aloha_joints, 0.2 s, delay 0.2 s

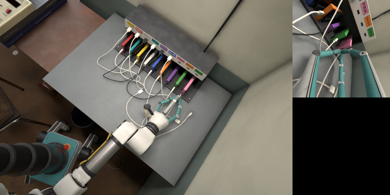R joints -16 8 27 104 21 -18 49, 497 -582 50, 89 -35 -28, -15 -83 54, 2, tips 0 -9 198, 4 2 197, -7 4 199. Torso joints 465. Base. Camera 180 -464 841, 32 3 -95, 33 -94 8
[-0.288, 0.135, 0.463, 1.807, 0.363, -0.314, 0.854, 0.01, 0.000, -0.009, 0.198, 0.004, 0.002, 0.197, -0.007, 0.004, 0.199, 0.465, 0.000, 0.000, 0.000]

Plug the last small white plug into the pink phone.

[-0.285, 0.158, 0.463, 1.812, 0.398, -0.354, 0.887, 0.00, 0.000, 0.002, 0.194, -0.002, -0.002, 0.195, 0.003, -0.008, 0.194, 0.465, 0.000, 0.000, 0.000]
